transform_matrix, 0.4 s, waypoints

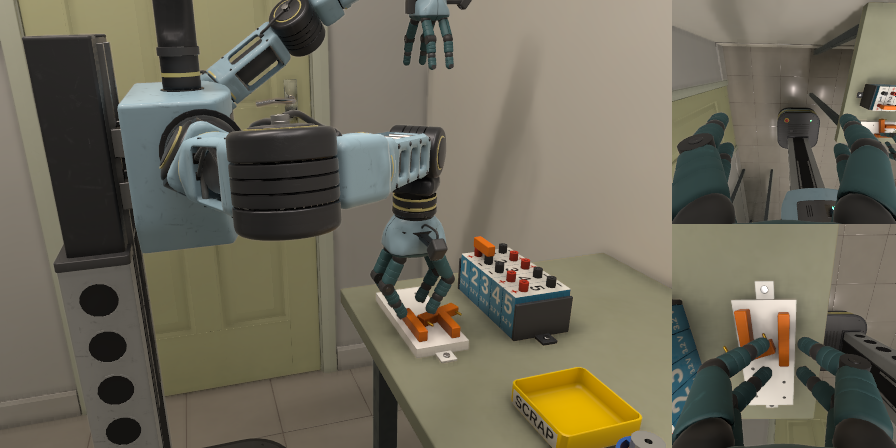R 339 -286 55, 0 0 -100, -100 1 0, 28, tips 19 -23 131, 19 22 131, -19 22 131, -19 -22 131. L 549 152 360, 0 0 -100, 0 -100 0, 112, tips 19 66 131, 19 -66 131, -19 -66 131, -19 66 131. Base. Camera 55 -945 434, 24 91 -34, 96 -26 -2
right matrix: -0.010 -1.000 -0.004 0.339 -1.000 0.010 0.000 -0.286 0.000 0.004 -1.000 0.055; gripper: 0.028; thumb: 0.019 -0.023 0.131; index: 0.019 0.022 0.131; middle: -0.019 0.022 0.131; ring: -0.019 -0.022 0.131
left matrix: 1.000 0.000 -0.001 0.549 0.000 -1.000 0.001 0.152 -0.001 -0.001 -1.000 0.360; gripper: 0.112; thumb: 0.019 0.066 0.131; index: 0.019 -0.066 0.131; middle: -0.019 -0.066 0.131; ring: -0.019 0.066 0.131
base: 0.000 0.000 0.000

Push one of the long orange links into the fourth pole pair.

right matrix: -0.011 -1.000 -0.002 0.339 -1.000 0.011 0.000 -0.289 0.000 0.002 -1.000 0.033; gripper: 0.006; thumb: 0.019 -0.011 0.128; index: 0.019 0.004 0.125; middle: -0.019 0.002 0.125; ring: -0.019 -0.002 0.125
left matrix: 1.000 0.000 -0.001 0.549 0.000 -1.000 0.001 0.151 -0.001 -0.001 -1.000 0.360
